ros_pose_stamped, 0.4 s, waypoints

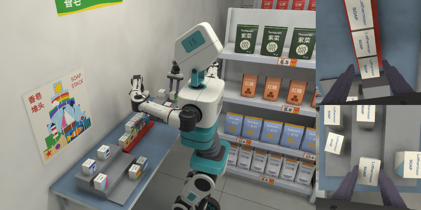R 408 -527 143, 2 17 -99, 99 -12 0, 45. L 500 -129 164, 0 -17 -99, 100 -2 0, 66. Base. Camera -263 1269 1059, 37 -80 -48, -91 -41 -2
right_pose: {position: {x: 0.4081, y: -0.5272, z: 0.1430}, orientation: {x: -0.747, y: -0.659, z: -0.064, w: 0.056}}
right_gripper: {position: 0.0455}
left_pose: {position: {x: 0.5001, y: -0.1288, z: 0.1639}, orientation: {x: 0.713, y: 0.696, z: -0.062, w: 0.060}}
left_gripper: {position: 0.0656}
base: {forward: 0.0000, left: 0.0000, turn_left: 0.000}

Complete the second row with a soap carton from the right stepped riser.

right_pose: {position: {x: 0.4280, y: -0.4020, z: 0.2062}, orientation: {x: -0.741, y: -0.666, z: -0.065, w: 0.060}}
right_gripper: {position: 0.0395}
left_pose: {position: {x: 0.4849, y: 0.0013, z: 0.1865}, orientation: {x: 0.713, y: 0.698, z: -0.050, w: 0.049}}
